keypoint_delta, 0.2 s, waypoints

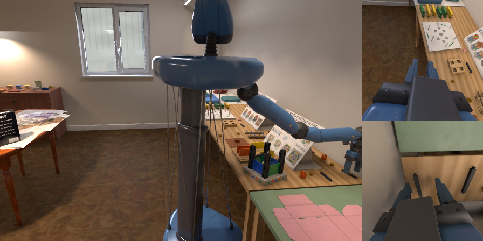R 969 679 1178, -1 100 0, -96 -1 -27, 64. L 138 428 2004, 16 65 74, 98 0 -21, 26. Base. Camera 1523, 0 31 95, 100 -1 0

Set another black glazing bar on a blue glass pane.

R498522502499499501499499501 L500500500 B500500500
